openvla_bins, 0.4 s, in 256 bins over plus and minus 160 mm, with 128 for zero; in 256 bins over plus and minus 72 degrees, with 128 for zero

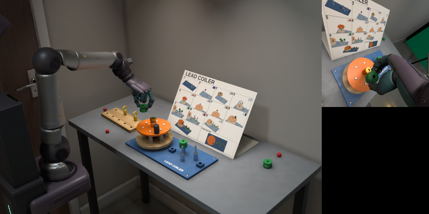R -77 -9 1696, 4 90 44, 95 9 -29, 29, tips 14 24 124, 24 67 125, 6 67 125, -10 42 56, -22 42 51. Base. Camera 1733, -5 -90 -44

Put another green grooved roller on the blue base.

188 149 87 128 128 128 38 128 128 128 128 128 128 128 128 128 128 128 128 128 128 128 128 128 128
